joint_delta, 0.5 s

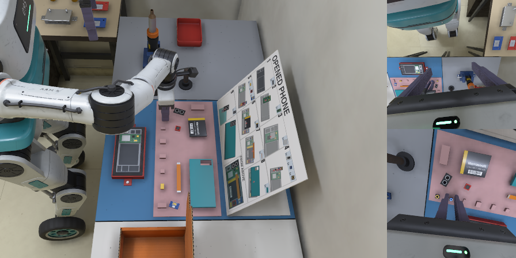R joints 95 21 -116 87 -84 65 68, 482 -97 27, 0 0 -100, -7 -100 0, 18. L joints 109 31 -77 124 -63 99 -83, 292 90 285, 0 0 -100, 0 100 0, 128. Torso joints 369. Base. Camera 398 -758 981, 15 52 -84, 98 -17 7

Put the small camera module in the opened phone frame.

R510503504506506509501489 B500500500
